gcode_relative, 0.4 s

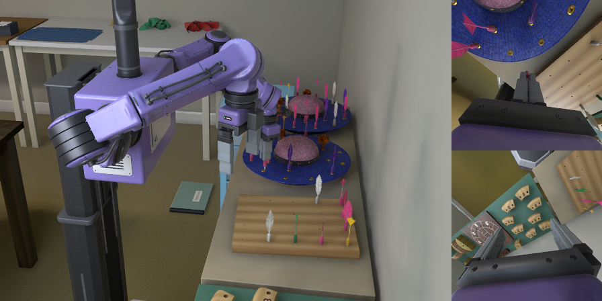R 402 -331 439, 0 0 -100, 39 92 0, 94. L 402 260 141, 0 -1 -100, 61 -79 1, 6. Base. Camera 546 -1324 965, -15 88 -45, 98 17 0

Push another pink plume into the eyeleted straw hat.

T2 G91 G1 X-6.1 Y33.7 Z-7.1 A0.1 B0.0 C5.8 S0.0
